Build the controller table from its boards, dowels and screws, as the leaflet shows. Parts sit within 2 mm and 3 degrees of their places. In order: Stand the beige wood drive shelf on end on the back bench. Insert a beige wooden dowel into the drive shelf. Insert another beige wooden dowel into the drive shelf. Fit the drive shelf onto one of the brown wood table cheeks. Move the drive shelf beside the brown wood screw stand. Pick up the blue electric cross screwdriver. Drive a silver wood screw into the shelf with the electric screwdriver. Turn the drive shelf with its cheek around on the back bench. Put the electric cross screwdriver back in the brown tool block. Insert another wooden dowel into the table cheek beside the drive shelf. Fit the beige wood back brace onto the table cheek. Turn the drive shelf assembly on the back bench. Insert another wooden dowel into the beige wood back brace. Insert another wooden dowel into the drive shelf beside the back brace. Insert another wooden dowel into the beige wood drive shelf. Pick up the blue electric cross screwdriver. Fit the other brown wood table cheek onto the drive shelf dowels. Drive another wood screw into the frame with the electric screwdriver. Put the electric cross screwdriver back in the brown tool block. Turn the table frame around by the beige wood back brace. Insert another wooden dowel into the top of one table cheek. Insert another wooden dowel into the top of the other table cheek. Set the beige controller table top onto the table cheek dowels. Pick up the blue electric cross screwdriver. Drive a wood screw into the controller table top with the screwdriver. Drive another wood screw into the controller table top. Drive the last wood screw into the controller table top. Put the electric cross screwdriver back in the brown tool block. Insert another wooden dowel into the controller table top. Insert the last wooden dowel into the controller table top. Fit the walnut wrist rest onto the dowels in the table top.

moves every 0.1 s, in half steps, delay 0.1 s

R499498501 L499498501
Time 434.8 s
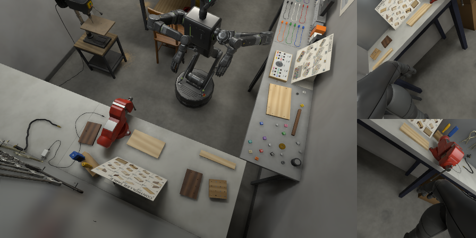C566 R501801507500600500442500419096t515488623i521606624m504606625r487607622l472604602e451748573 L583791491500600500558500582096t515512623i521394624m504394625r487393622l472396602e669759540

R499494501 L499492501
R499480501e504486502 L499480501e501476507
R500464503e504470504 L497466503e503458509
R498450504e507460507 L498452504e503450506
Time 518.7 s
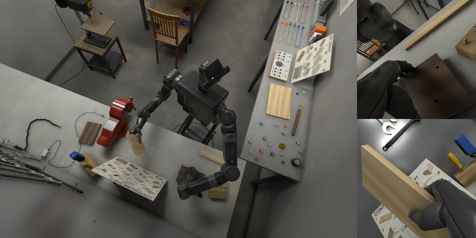C566 R431790342539502408409486461008t517540624i519565625m503562625r488558620l473559609e469826458 L520838289504600502460503408096t515518619i521387620m504388622r488388619l473398603e576783292

L501518501500504500500t499494502i499509503m500505501r500505502l499498499e493494496
Rt503539477i498473488m501492497r501494498l500499500 Lt500498500i500503501m500502500r500501501l500499500e499490496
Lt500500499i500499500m500499500r500499500
Ri497475489 Lt499501499i500498499m500498499r500498499
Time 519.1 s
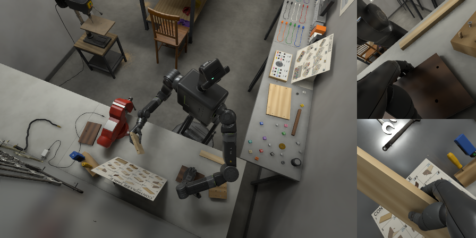C566 R431790342539502408409486461008t517539624i525563625m504562625r488559621l473559609e469826458 L520842289504600502457503410096t515519619i521387620m504387622r488387619l472397603e574780291

Ri494477490r500492496 Lt499502499m500498498r500498498l500499499
Rt503541476i492479491 Lt500502499i500498498m500497498r500497498l500498499
Lt505506497i500495496m500494496r500493495l500494496
Rt507541476i498475489r501494498l500501500 Lt502508495i500492493m500491493r500490492l500490493
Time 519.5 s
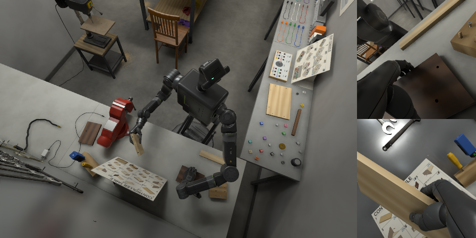C566 R431791342539503408409486461009t514538624i523563625m504561625r487558619l473559609e469826458 L520842289504600502457504410096t515521618i521384618m504384620r488384617l472395602e574780291

Lt497507495i500493495l499487490
Lt497504497
Ri494477490r501492497l500499500 L501498501r500499499
Ll499495495
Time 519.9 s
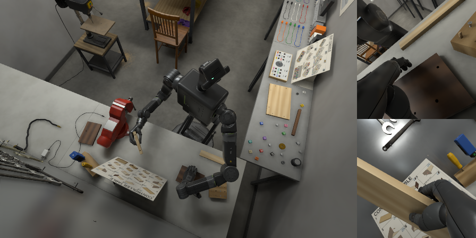C566 R431791342539502408409486461009t515538624i526562625m504561625r488560621l473560609e469826458 L520842289504600502457504410096t515530612i521376612m504376613r487375609l472384593e574780291

L501498501
hold
L501498501
Rt508542475i496476489m501493497l500501500
L501488501e500488494
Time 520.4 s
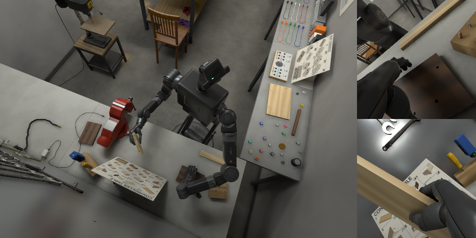C566 R431791342539503408409486461009t515538624i524562625m504561625r488559620l473559609e469826458 L520842289504600502457504410096t515530612i521376612m504376613r487375609l471379589e574780291

L501468501e503472489
Rr500492496l500498499 L501450501499496501500e510458485
L503440503500490503500e519454485
L507444502501480504500e531464490
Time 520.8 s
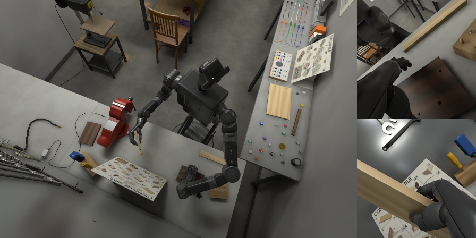C566 R431790342539502408409486461009t516537625i529561625m505561625r488560621l473560609e469826458 L520836289504600501458503409096t515530612i521376612m504376613r487375609l471379589e575775289

Ri491477489l501498500 L511452500501470507500
L514464500501464510500
L514470500501462510500
Rt507543475i490477489m500494498l501499499 L517476500501462510500
